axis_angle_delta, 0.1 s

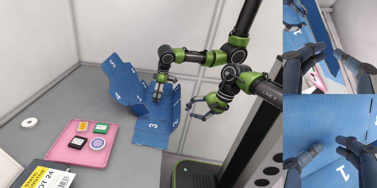R 427 -73 29, 9 46 -88, 7 88 47, 22, tips 0 -21 146, 12 19 147, -12 19 147. L 268 57 76, 65 -27 -71, -56 45 -69, 14, tips 0 15 145, 12 -16 146, -12 -16 146. Base. Camera 412 665 512, 11 -84 -53, -98 -17 6

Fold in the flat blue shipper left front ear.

right position: -0.2 0.0 -0.6; rotation: 0.72 0.68 -0.14 0.3; gripper: 3.3; thumb: 0.0 -1.1 0.3; index: 0.0 0.0 0.0; middle: 0.0 0.0 0.0
left position: -0.5 2.8 -1.5; rotation: 0.67 -0.31 -0.68 11.8; gripper: 0.2; thumb: 0.0 -0.3 -0.1; index: 0.0 0.2 -0.1; middle: 0.0 0.2 -0.1
base: 0.0 0.0 0.0
